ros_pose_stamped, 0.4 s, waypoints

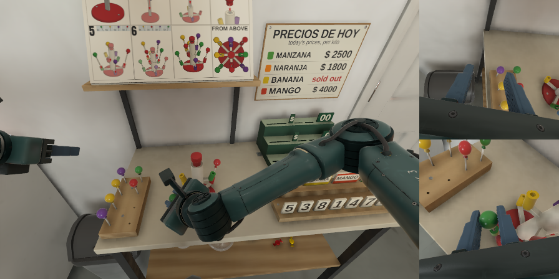R 420 67 92, 66 42 -62, 73 -58 37, 24. L 470 316 236, 75 -16 -64, -20 -98 1, 46. Base. Head -5 35. Camera 117 -7 497, 81 -7 -58, -8 -100 0
right_pose: {position: {x: 0.4196, y: 0.0672, z: 0.0921}, orientation: {x: -0.775, y: -0.459, z: -0.434, w: 0.016}}
right_gripper: {position: 0.0238}
left_pose: {position: {x: 0.4698, y: 0.3156, z: 0.2363}, orientation: {x: 0.902, y: -0.091, z: 0.420, w: 0.047}}
left_gripper: {position: 0.0465}
base: {forward: 0.0000, left: 0.0000, turn_left: 0.000}
head: {pan: -0.083, tilt: 0.614}

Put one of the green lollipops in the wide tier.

right_pose: {position: {x: 0.4194, y: 0.0652, z: 0.0941}, orientation: {x: -0.777, y: -0.458, z: -0.432, w: 0.018}}
right_gripper: {position: 0.0368}
left_pose: {position: {x: 0.4474, y: 0.2873, z: 0.1763}, orientation: {x: 0.890, y: -0.179, z: 0.410, w: 0.086}}
left_gripper: {position: 0.0435}
base: {forward: -0.0005, left: -0.0004, turn_left: 0.000}
head: {pan: -0.073, tilt: 0.615}
